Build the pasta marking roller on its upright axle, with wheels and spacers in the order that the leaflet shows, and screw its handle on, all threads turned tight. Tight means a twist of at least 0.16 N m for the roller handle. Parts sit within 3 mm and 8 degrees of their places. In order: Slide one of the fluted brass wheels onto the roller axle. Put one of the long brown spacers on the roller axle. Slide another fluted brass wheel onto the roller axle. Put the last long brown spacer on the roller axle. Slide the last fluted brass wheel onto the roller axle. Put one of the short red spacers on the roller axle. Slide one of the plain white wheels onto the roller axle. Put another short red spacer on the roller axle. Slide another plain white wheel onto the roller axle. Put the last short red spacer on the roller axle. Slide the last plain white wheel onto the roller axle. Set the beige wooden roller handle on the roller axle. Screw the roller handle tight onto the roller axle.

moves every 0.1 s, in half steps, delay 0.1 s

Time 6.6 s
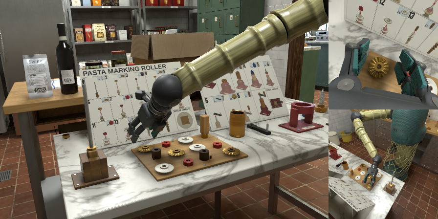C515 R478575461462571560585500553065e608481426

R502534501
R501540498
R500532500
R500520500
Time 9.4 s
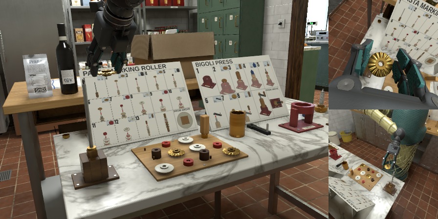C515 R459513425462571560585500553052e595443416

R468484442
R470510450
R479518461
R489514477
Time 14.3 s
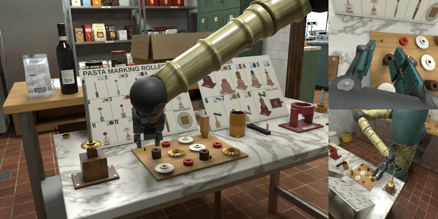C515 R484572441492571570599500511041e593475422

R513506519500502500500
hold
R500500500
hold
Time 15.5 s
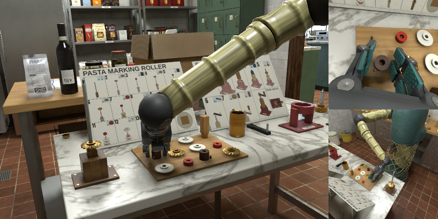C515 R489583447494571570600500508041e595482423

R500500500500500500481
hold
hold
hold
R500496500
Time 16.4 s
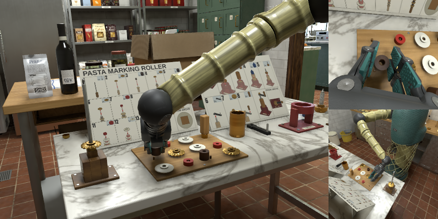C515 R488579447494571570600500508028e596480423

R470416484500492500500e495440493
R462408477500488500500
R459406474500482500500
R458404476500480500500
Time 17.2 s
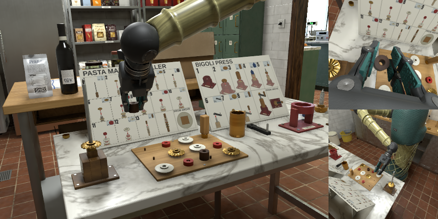C515 R473540438479571567595500530028e595455420

R453406473500478500500
R451410472499480502500
R446418470499482502500
R443428466500484500500
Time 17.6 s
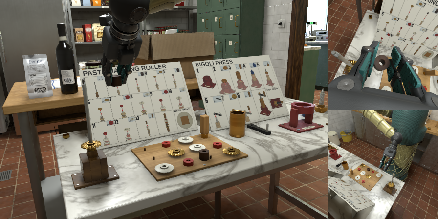C515 R463520432468571563589500546028e595445417

R443458466502490501500
R445488467502496501500
R453510473
R463520480
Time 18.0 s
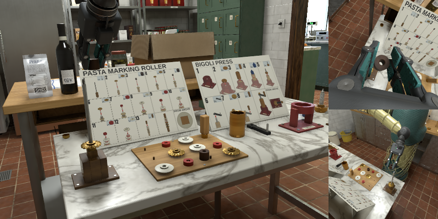C515 R451510425463571560585500553028e587441412

R479514488
hold
hold
hold
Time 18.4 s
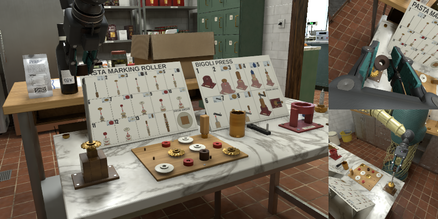C515 R445513422463571560585500553028e581443411

R500510500
R500518500
R500522500
R500524500
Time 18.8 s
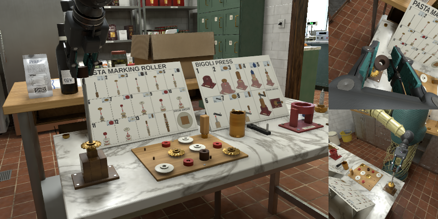C515 R445514422463571560585500553028e581444411

R500532500500498500500
R500544500
R500564500
R500582500
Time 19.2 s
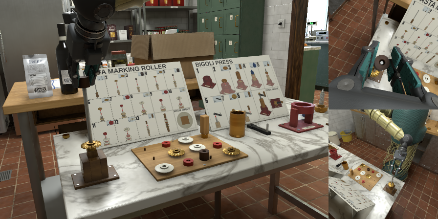C515 R445522422463571560585500553028e580448412

R500594500
R500596500
R501594498
R501588498
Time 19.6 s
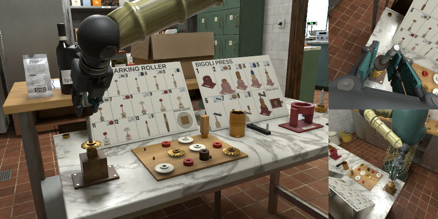C515 R445542422462571560585500553028e577458414

R500568500
R500548500
R503526499
R503508499500500500513
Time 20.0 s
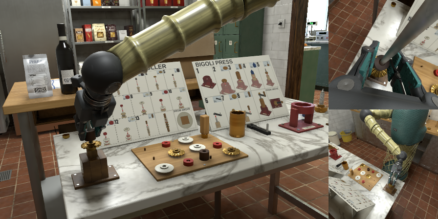C515 R445557422462571560585500553028e574468414

hold
hold
hold
R502498496500500500523
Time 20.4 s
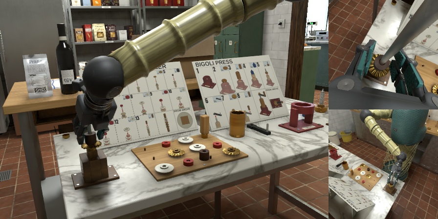C515 R446558422462571560585500553042e574469414

R513492477
R527484457
R535484450
R541492455
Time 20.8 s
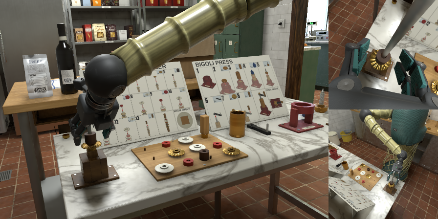C515 R448557417462571560585500553065e575467415

R556498485
R573500519
R584500547
R586500561e585482525
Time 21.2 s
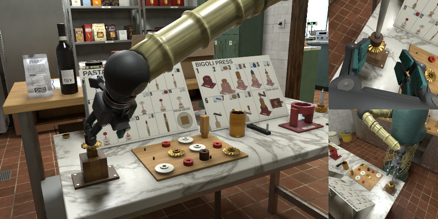C515 R460555414462570560585500553065e584463418

R583500568e589480522
R581500572
R580504574
R580510574
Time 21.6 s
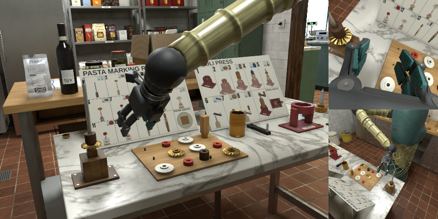C515 R479555428462570560585500553065e604460423

R578520573
R572532568
R563554559
R551570546
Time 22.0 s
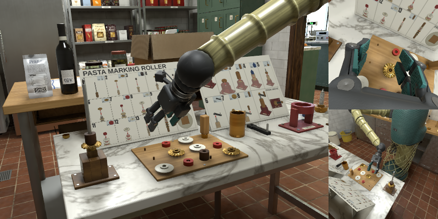C515 R496560444462571560585500553065e622461426

R529566527
R513552510
R502528501
R501510498
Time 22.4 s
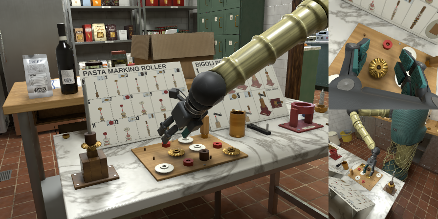C515 R503574451462571560585500553065e628471427

hold
hold
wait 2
R497498501
hold
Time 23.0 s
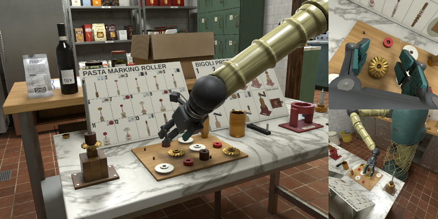C515 R503575451462571560585500553065e628472428

R498498499
hold
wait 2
R502518501
R503534499
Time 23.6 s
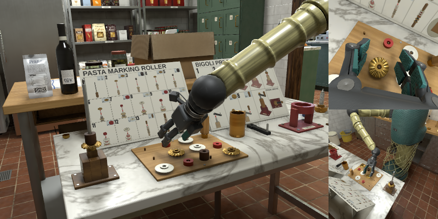C515 R503575451462571560585500553065e627472428

R501540498
R501534498
R500520500
R500508500
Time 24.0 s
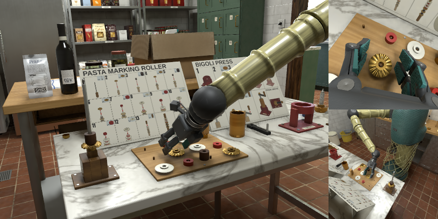C515 R503582451462571560585500553065e627478428

hold
R500500500500500500480
hold
hold
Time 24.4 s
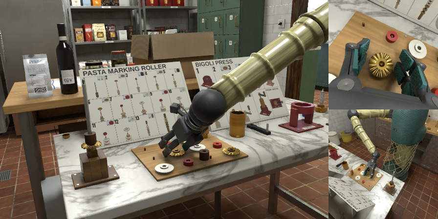C515 R503583451462571560585500553061e626479428

hold
R500496500
R500480500
R498460499
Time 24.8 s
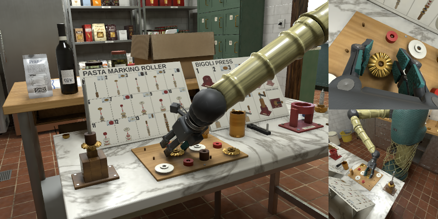C515 R503583451462571560585500553052e627478428

R488444492
R476436486
R460428481e469444492
R451418477
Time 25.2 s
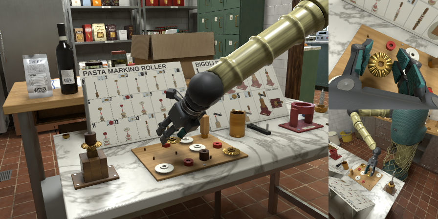C515 R500570449462571560585500553052e626471427

R447414472
R447416472
R444416473
R444416473
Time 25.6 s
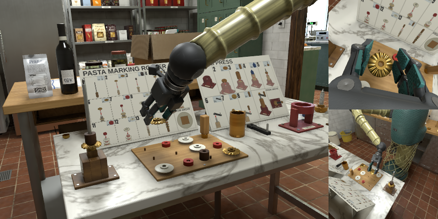C515 R488552443462571560585500553052e617458425

R442416472
R442414472
R443416471
R442418472
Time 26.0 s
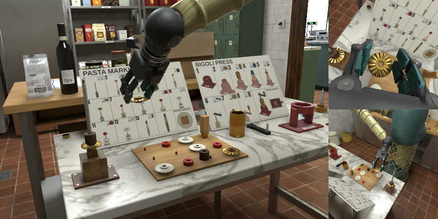C515 R476533437463571560585500553052e608447420

R439420469
R437424470
R436430467
R434438466
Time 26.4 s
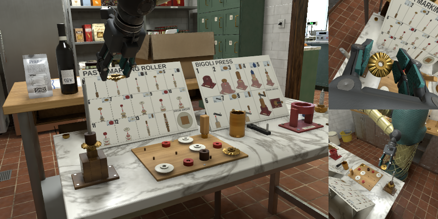C515 R462517431463571560585500553052e598438415

R436462467
R440492472
R449510476
R462518482
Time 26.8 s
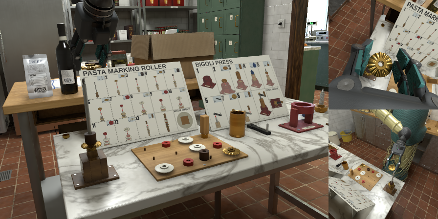C515 R449511424463571560585499553052e586436410

R481512489
R495504496
hold
hold
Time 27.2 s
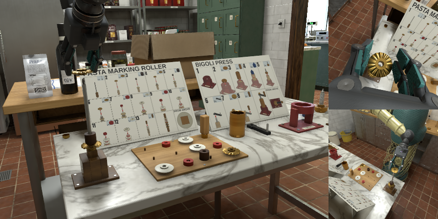C515 R445513422463571560585500553052e580438408

hold
hold
hold
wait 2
R501510498
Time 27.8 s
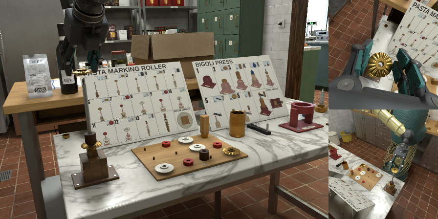C515 R445513422462571560585500553052e580438408

R503520499
R500524500
R500528500
R500538500
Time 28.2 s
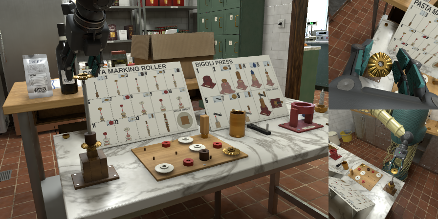C515 R445517422462571560585500553052e580439409

R500552500
R500574500
R502592501
R500598500
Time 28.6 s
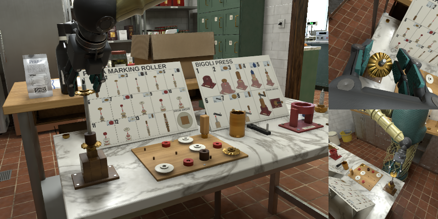C515 R445529422463571560585500553052e577446410

R501596498
R501576498
R501550498
R503524499
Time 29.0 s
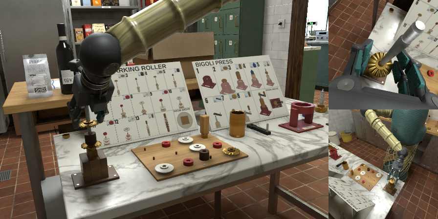C515 R445549422462570560585500553052e573457412

R501508498500500500513
R500500500
R500500500
hold
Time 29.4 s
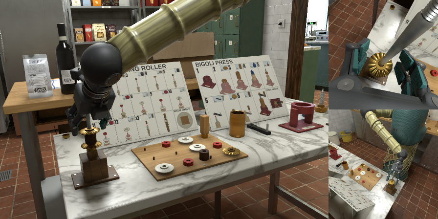C515 R445552422462570560585500553066e573459412

R502498496
R512492479
R524486463
R532486456e515474501
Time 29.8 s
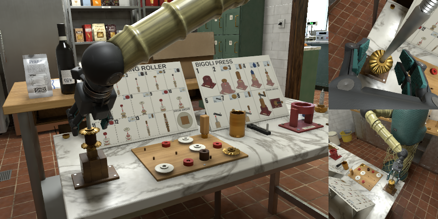C515 R447551419462571560585500553066e573459412

R538494463500498500500e521476503
R557508483498494499500
R575518505498490499500
R586524523500486500500
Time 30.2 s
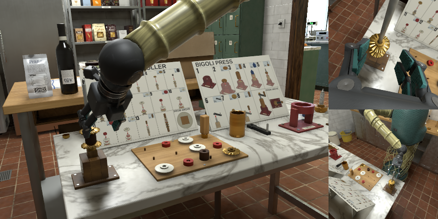C515 R458551413460571559583500556066e579454414

R591528532500484500500
R590530534498482499500
R589530536498480499500
R588530538500480500500
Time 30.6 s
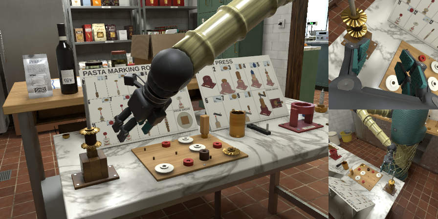C515 R477557420453570553575500566066e600455421

R589530540500480500500e603502516
R588530540498480499500
R586530539500480500475
R588534538500480500500
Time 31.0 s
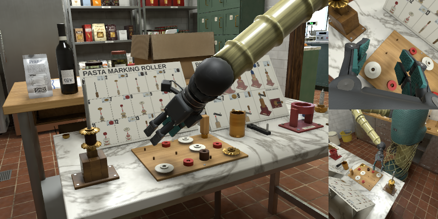C515 R497563429445570545564500577066e623456425

R588534538498482499500
R587534537498484499500
R579532533500486500500
R562528527
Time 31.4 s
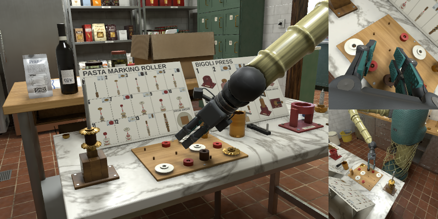C515 R516571437440570537553500585041e645459425

R543520521501496498500
R520510509501498498500
R505502503
hold
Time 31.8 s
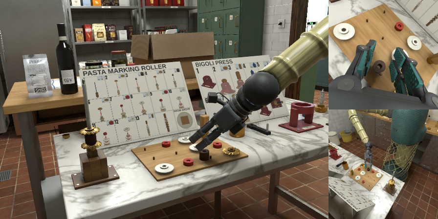C515 R524575440439570536550500586041e655461424

hold
R503516499
R503532499
R503540499
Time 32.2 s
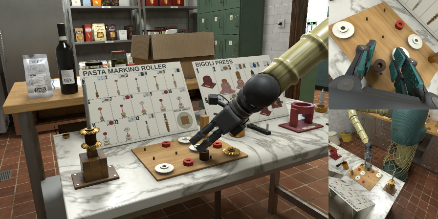C515 R524577440439571536551500586041e655462424

R500536500
R500522500
R500508500
hold
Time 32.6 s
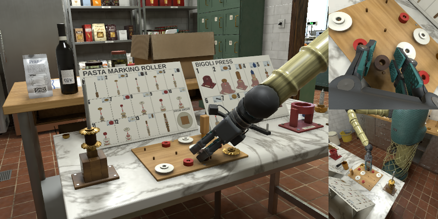C515 R524583440439571536551500586041e655470425

R501500498500500500480
hold
R498500499
hold
